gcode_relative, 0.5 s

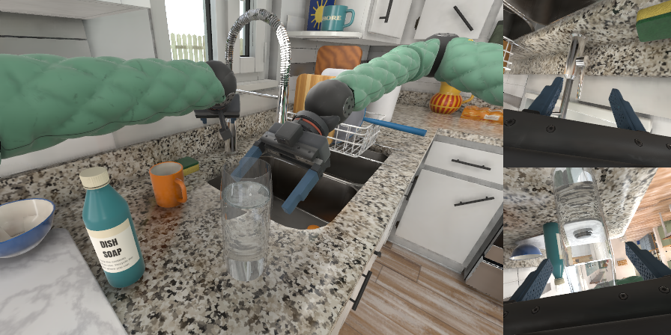R 558 25 161, 8 83 -56, -100 9 -1, 110. L 866 -151 181, 61 -55 -57, 67 75 0, 70. Camera 361 278 365, 58 -67 -46, -75 -67 2

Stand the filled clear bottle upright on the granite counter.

T1 G91 G1 X-7.4 Y-72.8 Z18.5
T2 G91 G1 X-0.4 Y0.1 Z0.3
